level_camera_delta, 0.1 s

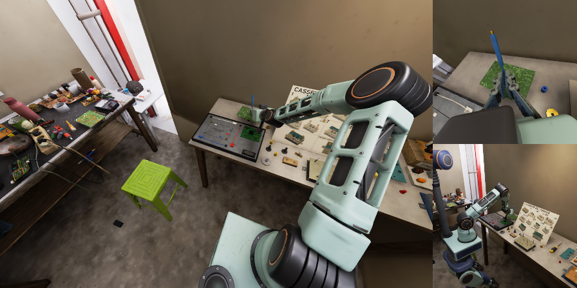R 225 591 692, -10 56 82, 99 0 12, 3. Base. Camera 1463, 0 80 60, 100 0 0

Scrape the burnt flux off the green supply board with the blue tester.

R500499499500500500497 B500500500
